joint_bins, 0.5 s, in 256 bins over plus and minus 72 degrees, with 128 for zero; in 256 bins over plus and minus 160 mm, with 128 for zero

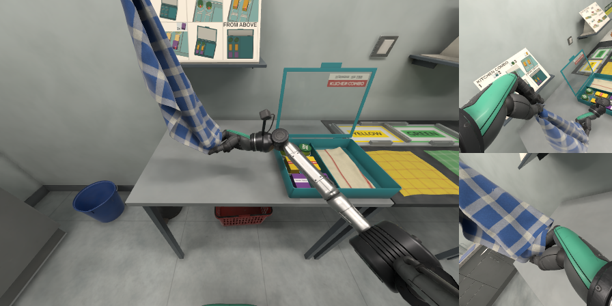R joints 48 21 -37 83 97 -55 21, 539 63 167, -43 85 -31, 90 44 -1, 0, tips 13 41 125, 24 48 125, 5 48 126, -10 43 56, -22 42 51. L joints 125 44 -61 74 102 -81 14, 535 161 584, 18 -38 -91, -82 45 -35, 0, tips 15 -35 126, 24 -47 125, 5 -48 126, -10 -43 56, -22 -42 51. Torso joints 231. Base. Head 0 33. Camera 150 0 491, 76 0 -66, 0 -100 0

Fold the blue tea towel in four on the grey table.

133 151 124 157 102 127 158 1 128 128 128 128 128 128 128 128 128 128 128 128 128 128 128 122 146 131 128 134 119 109 0 128 128 128 128 128 128 128 128 128 128 128 128 128 128 128 128 128 128 128 128 128
